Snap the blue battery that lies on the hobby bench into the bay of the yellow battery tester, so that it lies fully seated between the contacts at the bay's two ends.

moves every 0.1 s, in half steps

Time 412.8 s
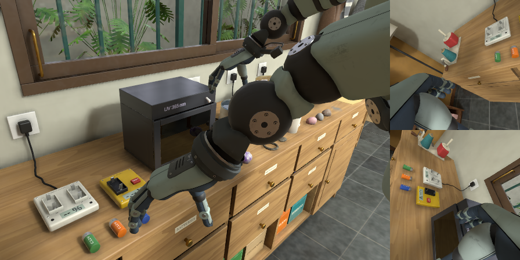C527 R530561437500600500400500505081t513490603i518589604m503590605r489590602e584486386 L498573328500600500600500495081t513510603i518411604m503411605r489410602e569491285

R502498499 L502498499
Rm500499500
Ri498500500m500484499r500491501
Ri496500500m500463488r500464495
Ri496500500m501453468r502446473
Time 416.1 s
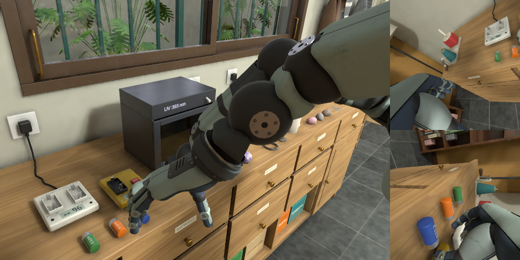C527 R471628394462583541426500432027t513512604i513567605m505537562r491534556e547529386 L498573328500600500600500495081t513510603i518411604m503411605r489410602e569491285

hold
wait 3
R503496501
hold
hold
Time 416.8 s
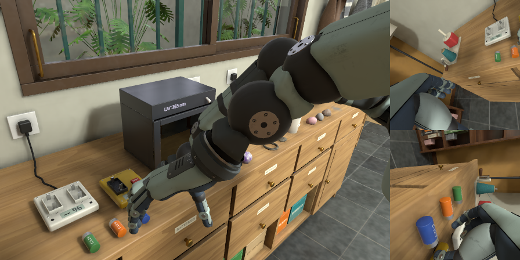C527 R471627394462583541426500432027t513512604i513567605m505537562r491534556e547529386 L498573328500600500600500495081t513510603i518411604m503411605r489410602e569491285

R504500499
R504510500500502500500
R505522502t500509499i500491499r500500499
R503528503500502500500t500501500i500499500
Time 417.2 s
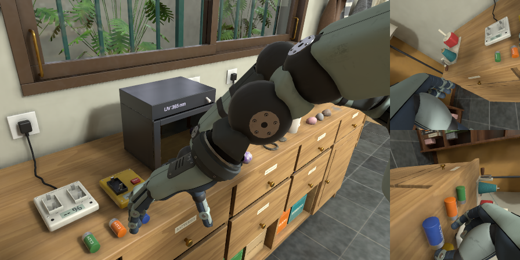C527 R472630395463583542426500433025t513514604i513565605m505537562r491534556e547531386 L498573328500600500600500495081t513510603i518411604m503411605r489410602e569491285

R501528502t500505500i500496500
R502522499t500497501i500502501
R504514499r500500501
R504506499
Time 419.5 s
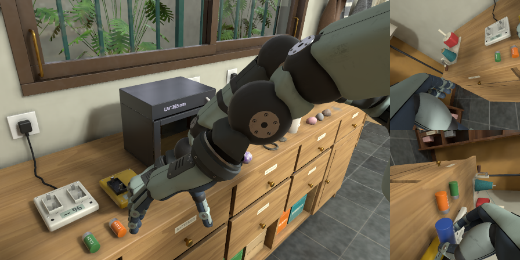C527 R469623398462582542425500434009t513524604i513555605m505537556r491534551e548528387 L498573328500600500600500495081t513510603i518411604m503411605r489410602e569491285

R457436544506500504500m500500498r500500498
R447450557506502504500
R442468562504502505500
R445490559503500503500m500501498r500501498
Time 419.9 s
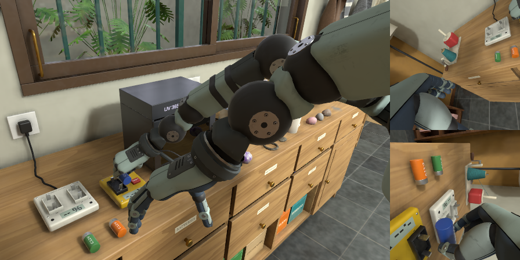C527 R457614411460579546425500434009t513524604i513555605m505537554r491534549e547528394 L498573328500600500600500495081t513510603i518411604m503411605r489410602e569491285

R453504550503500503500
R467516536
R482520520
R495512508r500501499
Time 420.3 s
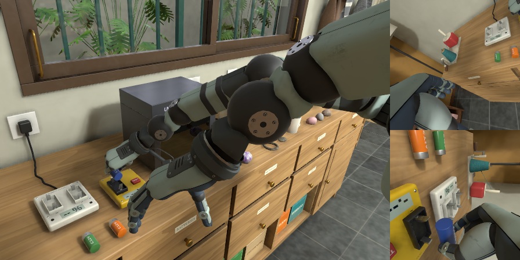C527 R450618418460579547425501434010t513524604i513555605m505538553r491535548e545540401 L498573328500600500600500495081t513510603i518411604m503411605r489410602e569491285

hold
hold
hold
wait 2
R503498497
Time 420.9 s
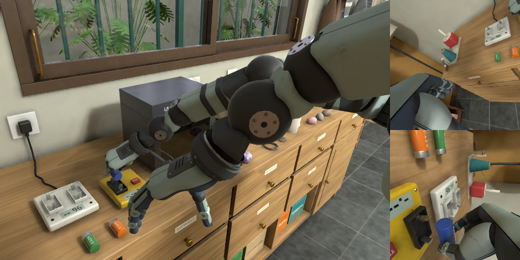C527 R450618418459578547425500434010t513524604i513555605m505538553r491536547e545540401 L498573328500600500600500495081t513510603i518411604m503411605r489410602e569491285

hold
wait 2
R506502500
R506510500497500499500
R506514500
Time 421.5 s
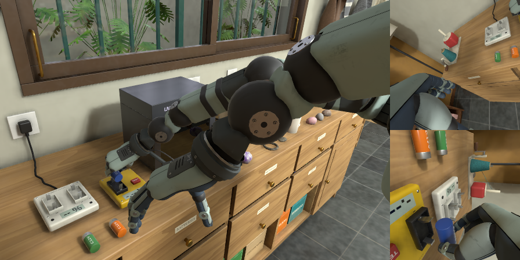C527 R450620418460579546425500434010t513524604i513555605m505538553r491536547e544541401 L498573328500600500600500495081t513510603i518411604m503411605r489410602e569491285

R506512498
R507512495
R508512493
R507512495
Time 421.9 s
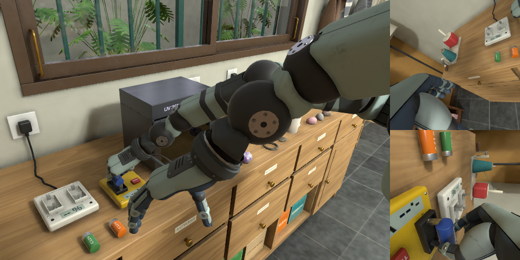C527 R451623417460579546425500434010t513524604i513555605m505538553r491536547e544543401 L498573328500600500600500495081t513510603i518411604m503411605r489410602e569491285

R504512499
R504514499
R504514499
R504510499500498500500
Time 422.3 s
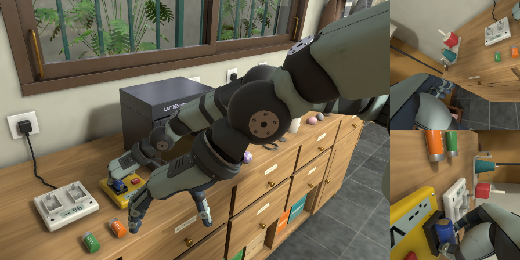C527 R451626417460579546425500434010t512524604i513555605m505538553r491536547e544546402 L498573328500600500600500495081t513510603i518411604m503411605r489410602e569491285

R506504498
R507502497497498497500
R507500495493498494500
R505498496488498490500
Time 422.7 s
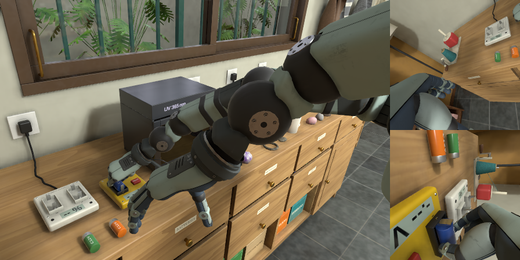C527 R451627417461581543426500433010t512524604i512555605m505538553r491536547e544547403 L498573328500600500600500495081t513510603i518411604m503411605r489410602e569491285

R505498496486498486500
R504498499490500491500
R502498499497500497500
hold
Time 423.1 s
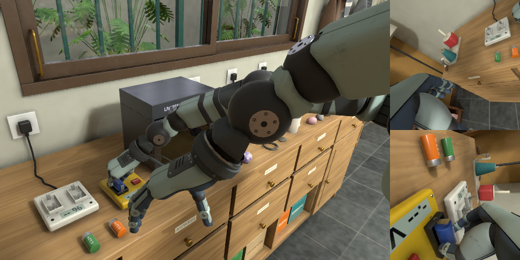C527 R451627417466587537426500433010t512524604i513555605m505538553r491536547e544550407 L498573328500600500600500495081t513510603i518411604m503411605r489410602e569491285

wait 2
Rt502523492i504477491
Rt500508498i501492498
Rt500499500i500501500
hold
Ri500501500
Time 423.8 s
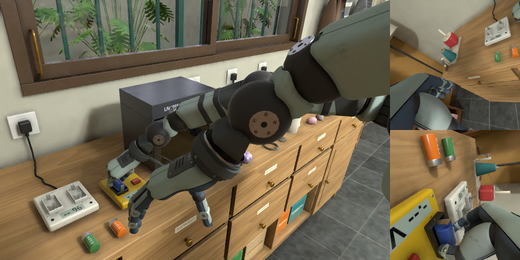C527 R451628417466586537426500433013t511522605i512557606m505538553r491536547e544550407 L498573328500600500600500495081t513510603i518411604m503411605r489410602e569491285

Rt501500500
Rt500498500i500502500
Rt501493500i501506500m500499503r500499502
Rt501493500i500507500m500500505r500499504
Rt501496500i500504500m500500505r500500505
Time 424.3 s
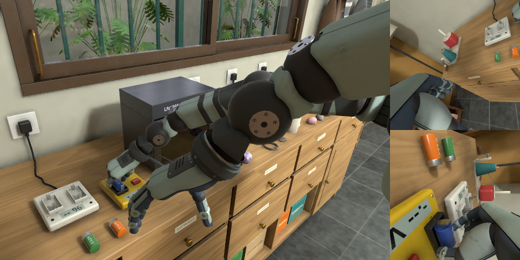C527 R451627417466586537426500433021t512516605i513562606m505537555r491535549e544550406 L498573328500600500600500495081t513510603i518411604m503411605r489410602e569491285

Ri500501500m500500505r500499505
Ri500499500m500499504r500499504
Rm500499504r500499503
R504488499t500501500
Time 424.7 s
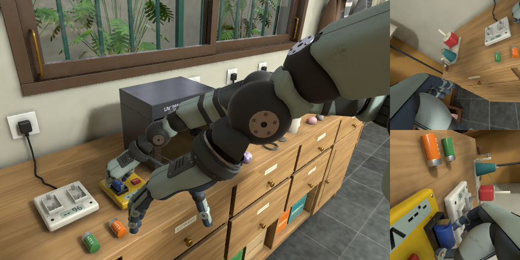C527 R451627417466586537426500433022t513515605i513563606m505536561r491534554e544550406 L498573328500600500600500495081t513510603i518411604m503411605r489410602e569491285

R506476498503500501500r500500501
R506472498504500505500
R509474501507500506500
R514480503507500508500
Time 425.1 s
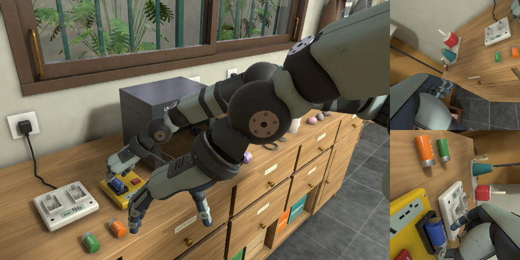C527 R452622417464584540426500433021t513516605i513563606m505536562r491534555e545544405 L498573328500600500600500495081t513510603i518411604m503411605r489410602e569491285

R519488506507500508500
R523496509507500506500
R521500509507500506500
R515506507
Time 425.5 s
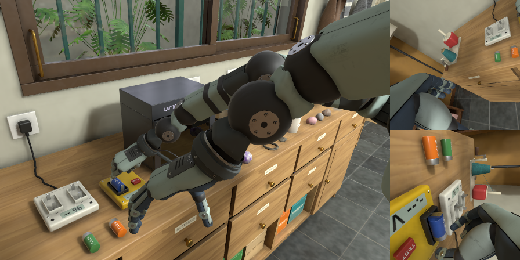C527 R455621419459580544426500432021t513516605i513563606m505536562r491534555e545538402 L498573328500600500600500495081t513510603i518411604m503411605r489410602e569491285

R507510502
R504512500
R502508499
hold
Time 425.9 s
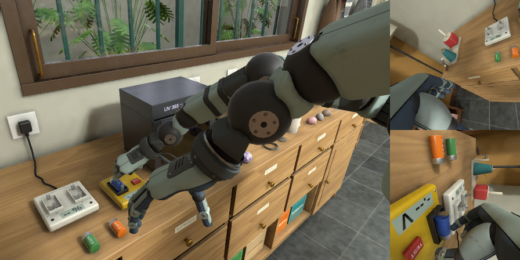C527 R456623419459580544426499432021t513516605i512563606m505536562r491534555e545539402 L498573328500600500600500495081t513510603i518411604m503411605r489410602e569491285

hold
hold
R507478497t500498500i501501500
R512452491t500495500i501505500
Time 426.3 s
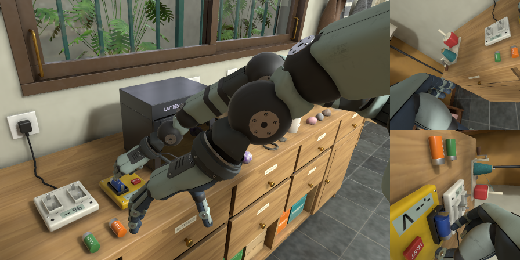C527 R456622419459580544426500433021t513516605i513563606m505536562r491534555e545538402 L498573328500600500600500495081t513510603i518411604m503411605r489410602e569491285

R519430478t500491500i500508500
R532422466t500489500i500510500
R540424459t500488500i500511500
R543436456t500490500i500510500
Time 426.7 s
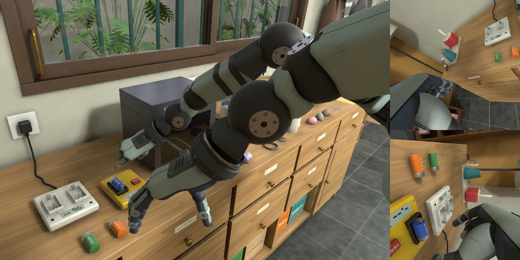C527 R462606413459580544426499432038t513505605i513574606m505536562r491534555e550521395 L498573328500600500600500495081t513510603i518411604m503411605r489410602e569491285

R537454462t500493500
R528468472
R514482486
hold
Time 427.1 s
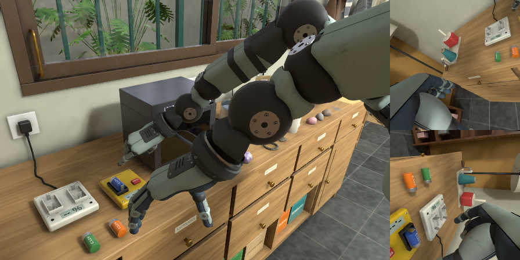C527 R468599407459580544426499433048t513498605i513581606m505536562r491534555e555512390 L498573328500600500600500495081t513510603i518411604m503411605r489410602e569491285

R502498499
hold
hold
hold
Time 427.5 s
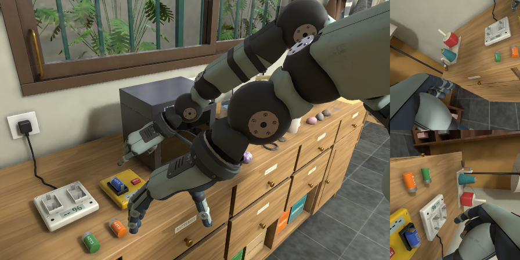C527 R468599407459580544426499433048t513498605i513581606m505536562r491534555e555512390 L498573328500600500600500495081t513510603i518411604m503411605r489410602e569491285

hold
hold
hold
hold
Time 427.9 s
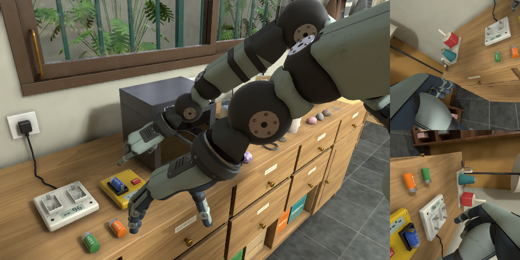C527 R468599407459580544426499433048t513498605i513581606m505536562r491534555e555512390 L498573328500600500600500495081t513510603i518411604m503411605r489410602e569491285

hold
hold
hold
hold
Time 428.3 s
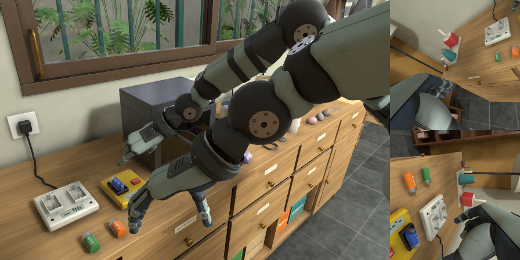C527 R468599407459580544426500433048t513498605i513581606m505536562r491534555e555512390 L498573328500600500600500495081t513510603i518411604m503411605r489410602e569491285

done
